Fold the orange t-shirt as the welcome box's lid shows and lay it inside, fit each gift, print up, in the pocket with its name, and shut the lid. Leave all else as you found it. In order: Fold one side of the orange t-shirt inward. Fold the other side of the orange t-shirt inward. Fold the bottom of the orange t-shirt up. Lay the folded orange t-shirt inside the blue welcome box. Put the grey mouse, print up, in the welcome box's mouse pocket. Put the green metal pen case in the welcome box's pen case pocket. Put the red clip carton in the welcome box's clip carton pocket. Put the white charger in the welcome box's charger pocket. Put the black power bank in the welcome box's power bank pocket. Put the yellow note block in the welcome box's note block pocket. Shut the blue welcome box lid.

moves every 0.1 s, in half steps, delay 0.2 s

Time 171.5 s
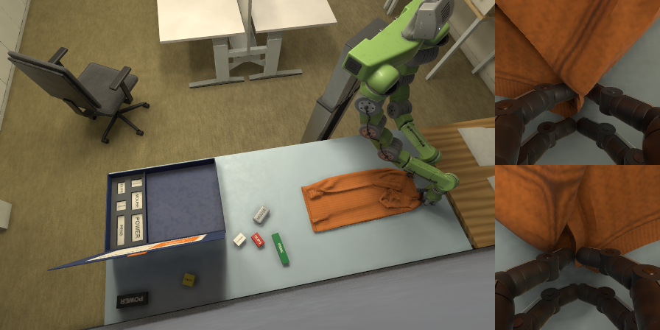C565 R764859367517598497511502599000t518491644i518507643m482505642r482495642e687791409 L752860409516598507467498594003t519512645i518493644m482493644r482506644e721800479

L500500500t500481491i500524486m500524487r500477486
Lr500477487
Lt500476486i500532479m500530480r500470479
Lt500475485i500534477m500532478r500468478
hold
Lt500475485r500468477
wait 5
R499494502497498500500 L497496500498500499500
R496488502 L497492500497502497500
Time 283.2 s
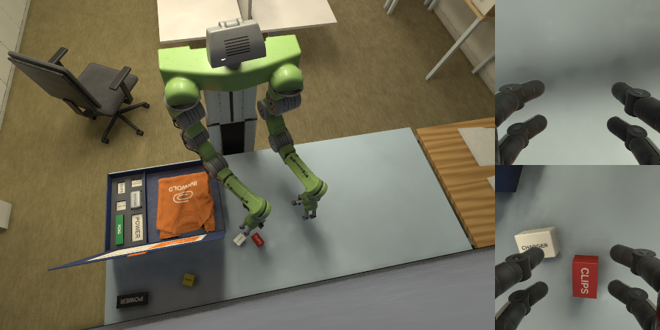C565 R518837320489599491579514560057t518463646i518537646m482537647r482463647e474788382 L584832343502599489482511598058t518537646i518463647m482463647r482537646e550786417

R524526468
R520530470
R515538476
R511540483
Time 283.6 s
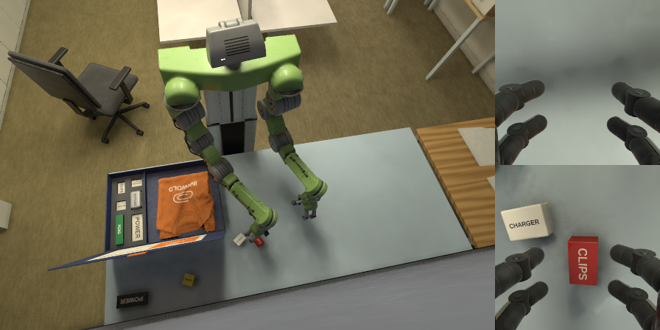C565 R523843313488599492579515559057t518463646i518537646m482537647r482463647e479785375 L584832343502599489482511598058t518537646i518463647m482463647r482537646e550786417

R506534489
R503524493
R500512497
R497504500
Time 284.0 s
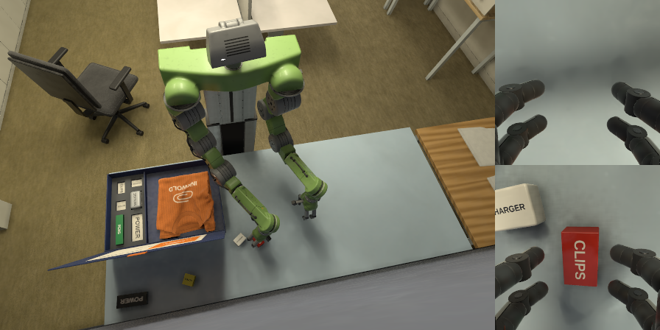C565 R526850310488599492579514559057t518463646i518537646m482537647r482463647e482785373 L584832343502599489482511598058t518537646i518463647m482463647r482537646e550786417

hold
hold
hold
R499502502
R499506502
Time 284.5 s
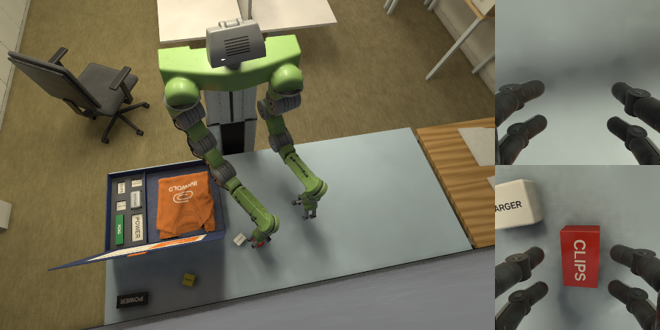C565 R526850309489599491579514559057t518463646i518537646m482537647r482463647e481785373 L584832343502599489482511598058t518537646i518463647m482463647r482537646e550786417

R499512502
R497514500
R496518502
R496520502
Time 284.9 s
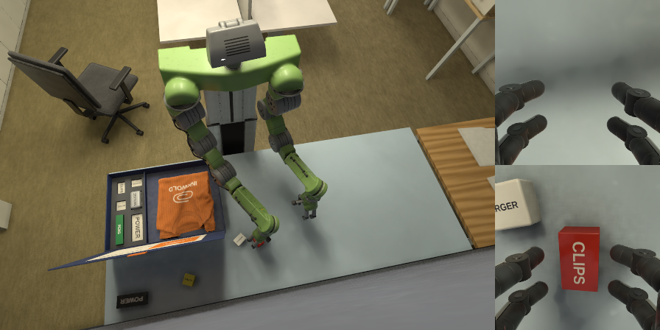C565 R526853309488599492579514559057t518463646i518537646m482537647r482463647e482785373 L584832343502599489482511598058t518537646i518463647m482463647r482537646e550786417

R497520503
R499516502
R497512503
R497508500
